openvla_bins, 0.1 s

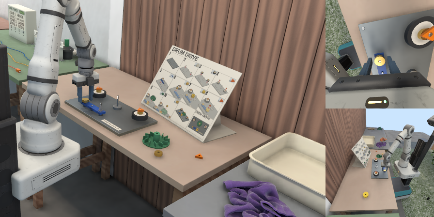R -354 -45 1706, -10 91 39, 76 -18 63, 44. Camera 706, 11 -91 -39

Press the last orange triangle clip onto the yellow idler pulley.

128 128 128 128 128 128 102
